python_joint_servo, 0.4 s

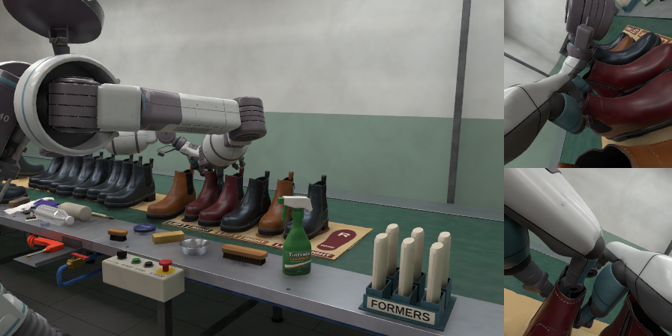R joints 115 14 -111 83 5 -48 114, 923 168 898, 50 28 -82, 83 11 54, 119, tips 22 -12 151, 30 124 155, 6 131 154. L joints 83 53 -58 96 82 -39 -41, 844 219 905, 45 -6 -89, -38 89 -25, 1, tips 19 -50 152, 28 -66 154, 6 -75 153. Torso joints 423. Base. Camera -404 -1236 1253, 71 68 -16, 69 -72 1
right.servo_j([2.001, 0.251, -1.934, 1.449, 0.091, -0.839, 1.986])
right.gripper.move(0.119)
right.move_thumb(0.022, -0.012, 0.151)
right.move_index(0.030, 0.124, 0.155)
right.move_middle(0.006, 0.131, 0.154)
left.servo_j([1.455, 0.929, -1.015, 1.671, 1.423, -0.686, -0.722])
left.gripper.move(0.001)
left.move_thumb(0.019, -0.050, 0.152)
left.move_index(0.028, -0.066, 0.154)
left.move_middle(0.006, -0.075, 0.153)
torso.move(0.423)
base.move(0.000, 0.000, 0.000)

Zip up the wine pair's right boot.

right.servo_j([2.014, 0.261, -1.899, 1.440, 0.127, -0.806, 1.987])
right.gripper.move(0.115)
right.move_thumb(0.028, -0.008, 0.152)
right.move_index(0.030, 0.129, 0.153)
right.move_middle(0.005, 0.130, 0.155)
left.servo_j([1.451, 0.926, -1.018, 1.668, 1.426, -0.683, -0.726])
left.gripper.move(0.000)
left.move_thumb(0.027, -0.080, 0.138)
left.move_index(0.029, -0.044, 0.144)
left.move_middle(0.006, -0.066, 0.150)
